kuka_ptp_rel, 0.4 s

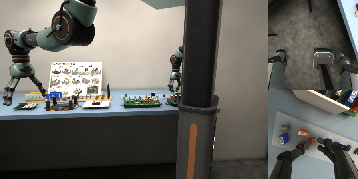R joints -42 56 71 75 -40 -83, 146 -616 53, 1 0 -100, 55 84 1, 21, tips 0 -20 145, 12 19 147, -12 19 147. L joints 24 0 69 0 -93 90, 544 237 156, 0 0 -100, 0 -100 0, 126, tips 0 75 145, 12 -74 147, -12 -74 147. Torso joints 937. Base. Camera -186 606 334, 48 -85 -21, -87 -49 -1

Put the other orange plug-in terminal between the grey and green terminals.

R: PTP_REL {A1 0.42, A2 -0.32, A3 -0.47, A4 -0.48, A5 -0.23, A6 -0.06}
R: GRIP(21.4)
L: PTP_REL {A1 -0.05, A2 -0.06, A3 0.12, A4 -0.07, A5 -0.06, A6 0.02}
